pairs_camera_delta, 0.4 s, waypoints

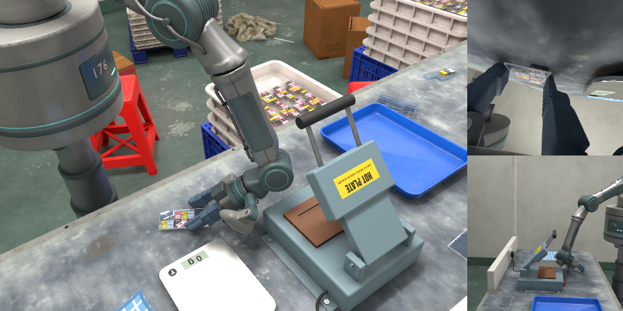R -98 165 967, -76 54 35, 5 58 -81, 61. Camera 762, -6 -76 -64

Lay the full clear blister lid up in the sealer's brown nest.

position x=-1 y=-9 z=-7 grip=-8
